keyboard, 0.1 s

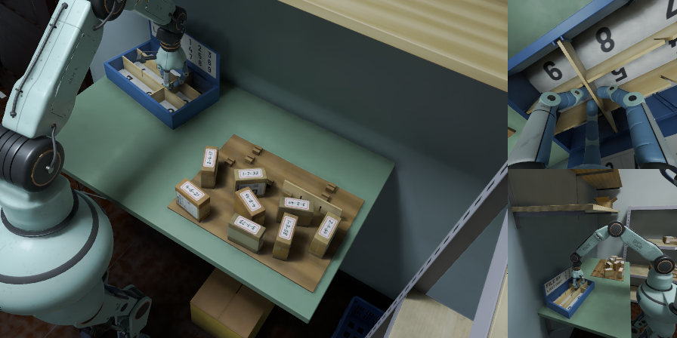R -192 982 1137, -5 100 2, 19 -2 98, 14, tips 0 -15 146, 14 8 146, -12 7 145. Base. Camera 1047, 6 78 63, 100 -8 0

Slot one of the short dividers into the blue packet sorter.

> r6
